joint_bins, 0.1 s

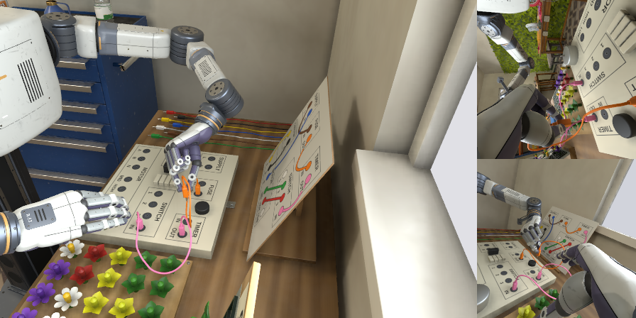R joints 15 64 -7 120 108 -52 -15, 463 -207 187, 4 56 -83, 67 60 44, 96, tips 15 -12 123, 21 106 124, 4 106 125, -13 107 122, -28 104 102. L joints 81 35 -87 86 139 -58 -133, 543 -9 136, 35 -66 -66, 86 50 -5, 0, tips 14 -37 124, 16 -57 126, 7 -45 62, -10 -43 56, -22 -42 51. Torso joints 617. Base. Camera 850 -546 661, -26 76 -60, 94 34 2

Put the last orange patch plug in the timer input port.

128 128 128 128 128 128 128 255 128 128 128 128 128 128 128 128 128 128 128 128 128 128 128 123 127 128 126 126 129 124 0 128 128 128 128 128 128 128 128 128 128 128 128 128 128 128 128 128 128 128
